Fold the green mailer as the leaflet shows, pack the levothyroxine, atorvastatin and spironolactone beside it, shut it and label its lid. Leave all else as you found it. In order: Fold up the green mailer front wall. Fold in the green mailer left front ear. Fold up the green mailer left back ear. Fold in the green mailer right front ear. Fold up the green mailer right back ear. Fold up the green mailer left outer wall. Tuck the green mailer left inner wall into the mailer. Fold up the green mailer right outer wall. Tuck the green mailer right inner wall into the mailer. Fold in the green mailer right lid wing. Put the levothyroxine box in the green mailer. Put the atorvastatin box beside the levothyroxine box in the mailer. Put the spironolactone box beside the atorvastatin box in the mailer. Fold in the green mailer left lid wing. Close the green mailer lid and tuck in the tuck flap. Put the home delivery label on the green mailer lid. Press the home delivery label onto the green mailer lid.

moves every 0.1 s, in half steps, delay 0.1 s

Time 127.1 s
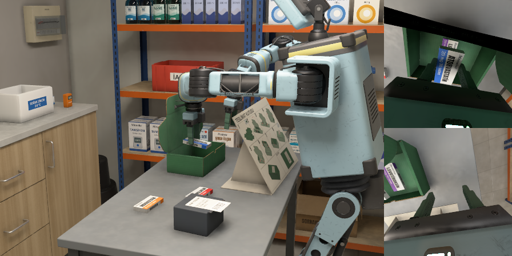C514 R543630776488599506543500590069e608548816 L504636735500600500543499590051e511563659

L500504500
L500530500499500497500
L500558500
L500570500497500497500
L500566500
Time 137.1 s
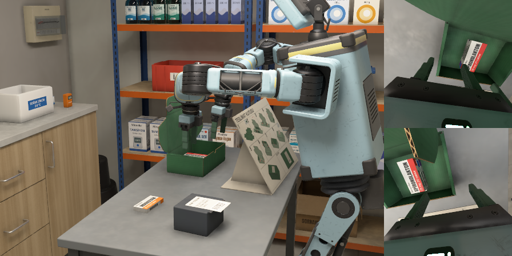C514 R527633751488599506543499590097e587550801 L498634710496600503543499590066e506557637

R437522400 L467490434512522509496
R434540413 L476484461520542514500
R458530448 L481478476526552516497
L484478479528552517500
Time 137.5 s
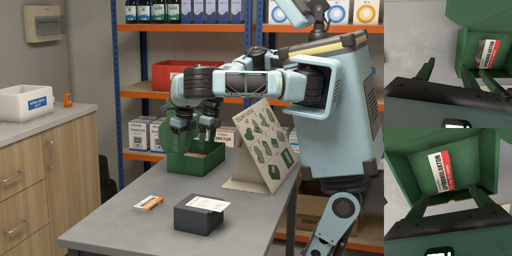C514 R514640729488599506543499590097e570558779 L491631696490598519566492574059e508557612

R499500504 L484480481528552517497
L480482484528552517500e522510429
L472488494528550517497e520512448
L467494503528552517500e515520465
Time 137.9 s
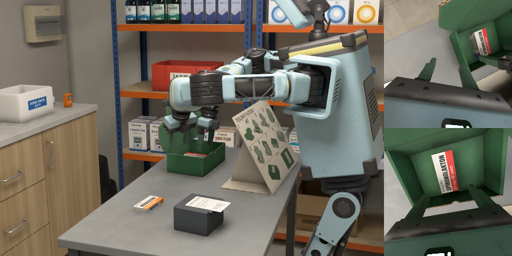C514 R514640729488599506543500590097e570558779 L487627693490591540589490545053e511559600

L467496509528552517497e511528476
L467496509529550515500e508546484
L467494509528550517497e507562492
L466494506528550517500e506568502
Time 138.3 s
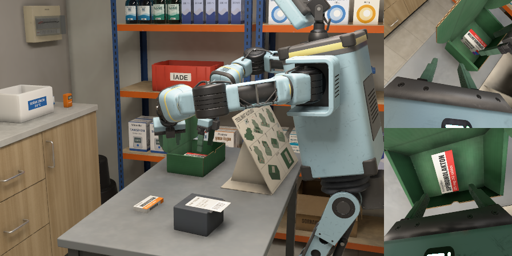C514 R514640730488599506543500590097e570558779 L480626695499579561600496507047e514566594

L466496506528552517497e502560518
L467496507528550517500
L478494507520534514497
L494502504
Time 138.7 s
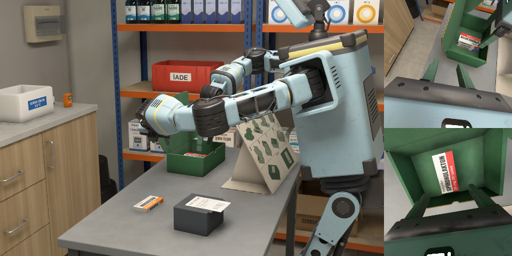C514 R514640730488599506543500590097e571558779 L472625696516566574595510470041e514580598

L499498502501502503497
hold
L500502500500500500497
hold
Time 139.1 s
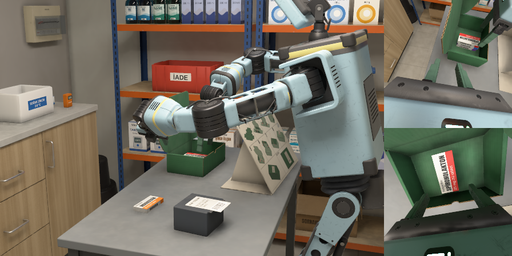C514 R514640729488599506543500590097e571558779 L472625697516565574594512469035e514580598

L500500500500500500497
hold
L500500500500500500497
L500500500
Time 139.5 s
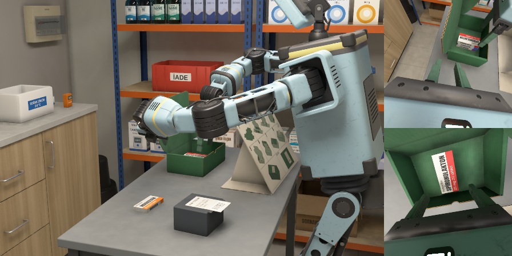C514 R514640730488599506543500590097e570558779 L472625697516565574594512469029e514580598

L500500500500500500497
R500498500
L500500500500500500497
hold
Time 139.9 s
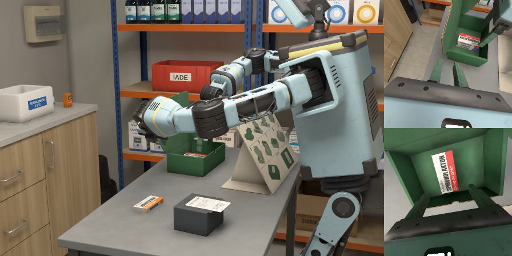C514 R514639729488599506543500590097e571558779 L472625697516565574594512469023e514580598

L500500500500500500497
hold
R500516500
R500558500
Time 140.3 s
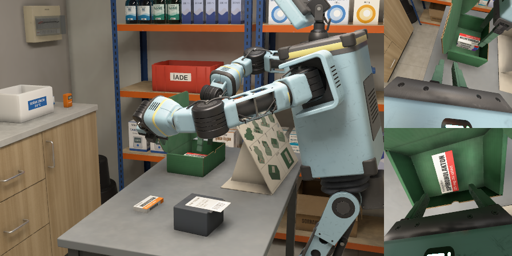C514 R514640730487599506543500590097e571558779 L472625697516565574594512469020e514580598

R500588500 L486502510499498502500
R500584500 L453506536504490508500
R499566502 L441508561505488510500
R500552500 L473516578
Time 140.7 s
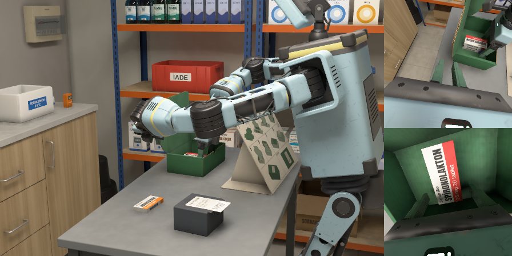C514 R514657730488599506543500590097e570567776 L466626702511565576595515473020e513581602

R500538500 L508516569501498503514e490504545
R503528499 L533510527500498500500
L545510500500502496524
L541510505495512490500
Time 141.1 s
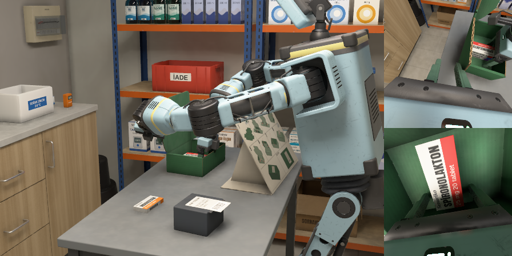C514 R514660730487599507543499590097e569571775 L468627710509564576595517475040e511582610

L533508519492518486512
L533502532493520485500
R503528497498500499500 L535502539493518485500
L529502547494514487500
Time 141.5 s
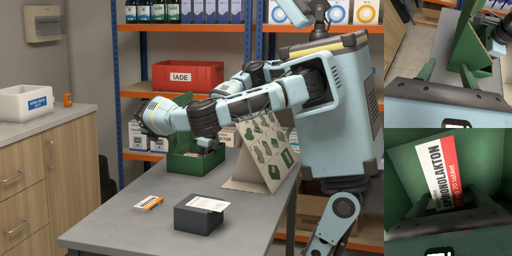C514 R514660730487599507543499590097e569571775 L476629714525566570592506462059e510583614

L522500549496510492491
L517498545
L511498538499500497481e497492526
L507498533
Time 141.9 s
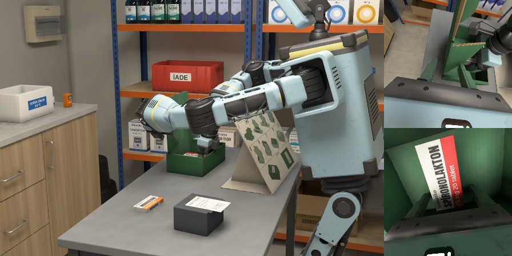C514 R514660730487599507543499590097e569571775 L481629724533567567590499456037e508583626

L504498525500500500477
L506500517
L507500509502500501490
L505500504502500501493
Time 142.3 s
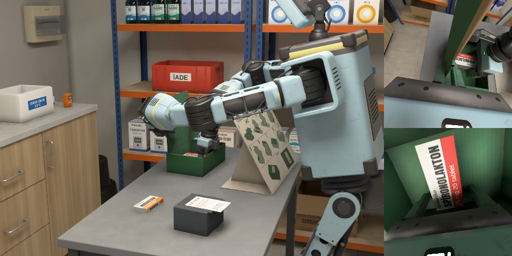C514 R514660730487599507543499590097e569571775 L482629728533567567590500456011e508583629

L499500502500500500495
hold
L497500501500498500540
L497500501500498500540
L497500501500500500540
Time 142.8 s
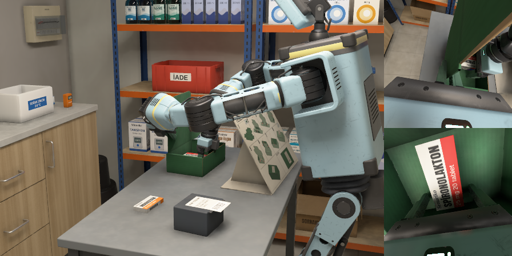C514 R514660730487599507543499590097e569571775 L483629728533567567590500456020e508583628

L497502503500500500528
hold
L497502501
L496484499
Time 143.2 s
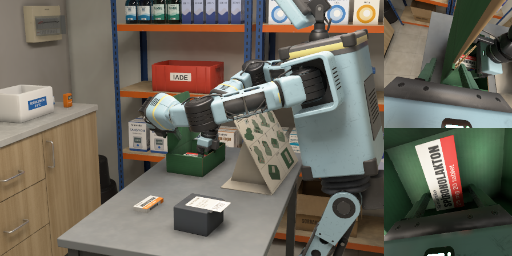C514 R514660730487599507543499590097e569571775 L483629728533567567590500456056e508583628

L495436496
L493396497e489446489
L496390505e490442498
R503508497 L499410508e492454505
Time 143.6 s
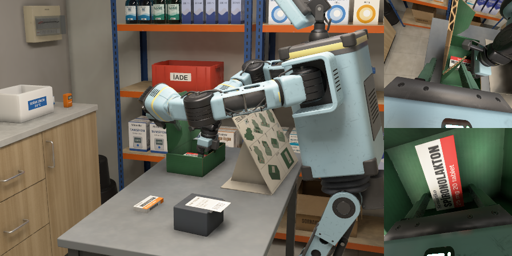C514 R514660730487599507543499590097e569571775 L483616727532567567590501456056e507577626

R506458496 L498456506
R508404496e505432521 L497488501
R506374502
R521394518
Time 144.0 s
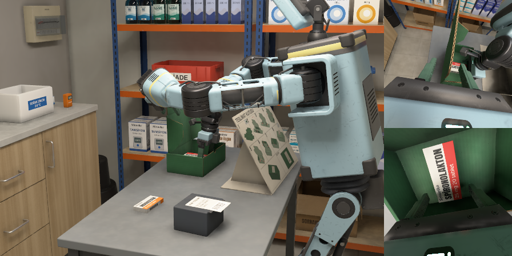C514 R514646729487599506543500590097e570559779 L482603729532567567590500456055e506570626

R542434558
R557470592
R560490608
R559498612e575486584 L505500508492500504488
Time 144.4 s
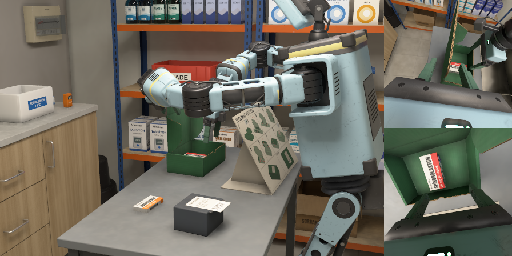C514 R522633741487599506543500590097e579552791 L482604729532567567590500456055e506571627

R554502612e579488574 L514498526472500511500
R544504600489508494496 L521496542456500520500
R516504570461528485500 L525492548450500524500
R495506543438546477500 L523496547449500523500
